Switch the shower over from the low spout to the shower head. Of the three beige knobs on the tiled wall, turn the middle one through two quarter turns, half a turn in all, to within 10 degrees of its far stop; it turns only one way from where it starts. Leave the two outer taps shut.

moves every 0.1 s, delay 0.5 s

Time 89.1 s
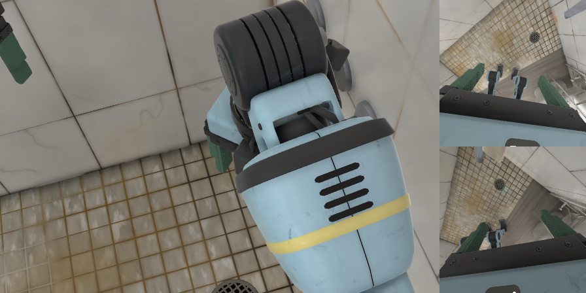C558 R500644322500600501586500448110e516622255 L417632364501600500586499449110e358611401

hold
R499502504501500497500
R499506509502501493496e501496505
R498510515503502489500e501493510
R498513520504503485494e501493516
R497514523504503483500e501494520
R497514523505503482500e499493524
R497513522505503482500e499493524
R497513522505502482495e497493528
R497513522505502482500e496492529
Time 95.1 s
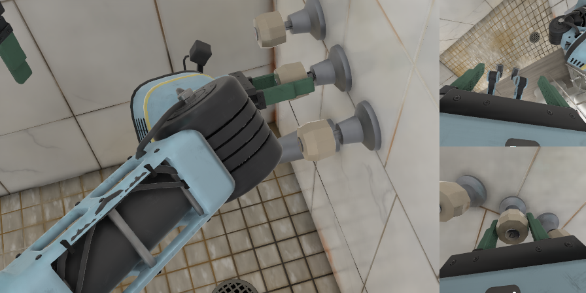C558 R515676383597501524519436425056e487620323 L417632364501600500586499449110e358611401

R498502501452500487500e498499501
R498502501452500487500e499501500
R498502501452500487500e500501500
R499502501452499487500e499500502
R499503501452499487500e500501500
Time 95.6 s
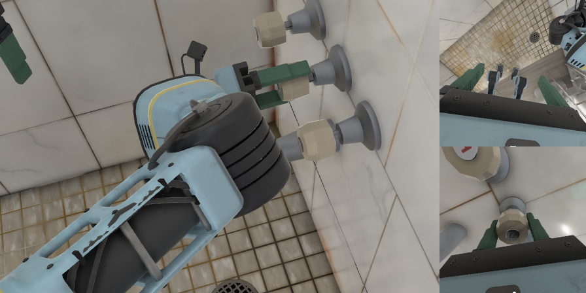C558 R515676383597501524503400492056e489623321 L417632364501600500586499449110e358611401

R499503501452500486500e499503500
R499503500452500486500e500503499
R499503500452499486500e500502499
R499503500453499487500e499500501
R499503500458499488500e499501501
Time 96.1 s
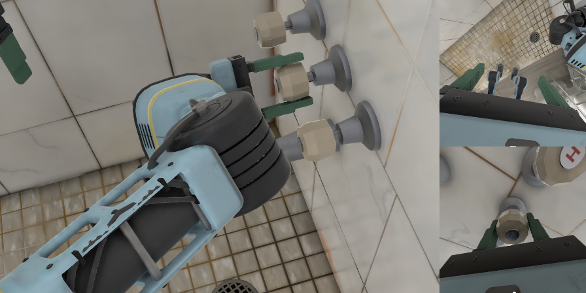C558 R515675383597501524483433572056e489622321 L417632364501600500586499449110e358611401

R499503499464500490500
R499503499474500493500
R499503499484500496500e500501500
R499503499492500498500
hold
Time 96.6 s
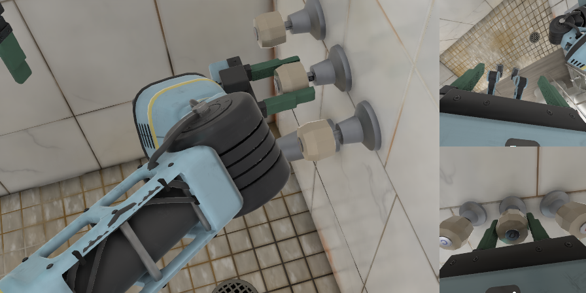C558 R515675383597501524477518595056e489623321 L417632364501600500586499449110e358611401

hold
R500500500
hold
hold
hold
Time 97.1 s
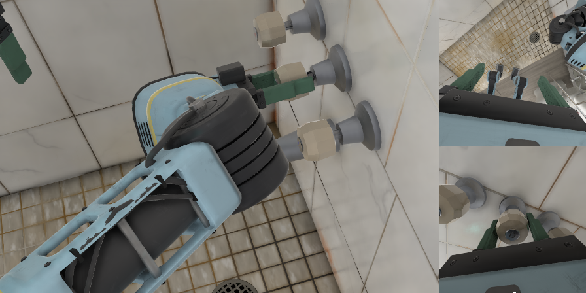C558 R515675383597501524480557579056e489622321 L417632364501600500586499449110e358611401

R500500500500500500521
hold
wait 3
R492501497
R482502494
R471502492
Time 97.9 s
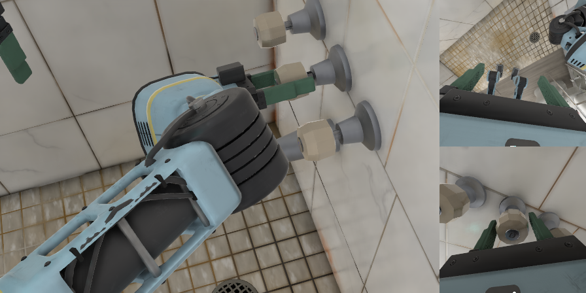C558 R515675383597501524480558579071e489622321 L417632364501600500586499449110e358611401

R463501490
R462501489e477487519
R466500490e465473528
R475497493e468476523
R484499494e479487513
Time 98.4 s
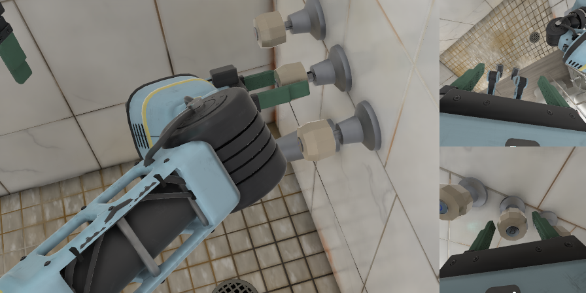C558 R511676382597501524480558579077e488622322 L417632364501600500586499449110e358611401

R492500497e488493507
hold
hold
hold
hold
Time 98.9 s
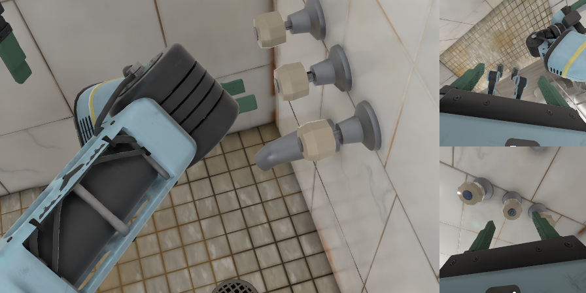C558 R492676378597501525480558579077e476616332 L417632364501600500586499449110e358611401

hold
hold
hold
hold
hold
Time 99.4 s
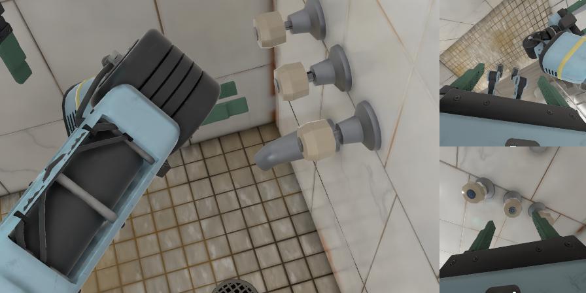C558 R490676377597501524480558579077e473614333 L417632364501600500586499449110e358611401

hold
hold
hold
hold
hold
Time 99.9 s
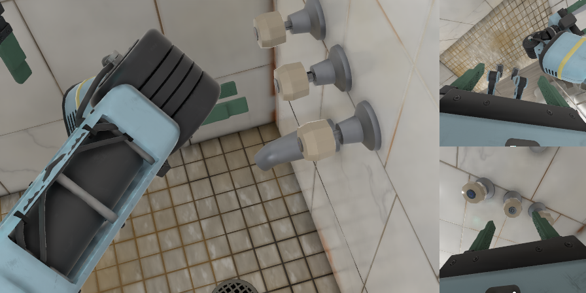C558 R490676377597501524480558579077e473614333 L417632364501600500586499449110e358611401

done
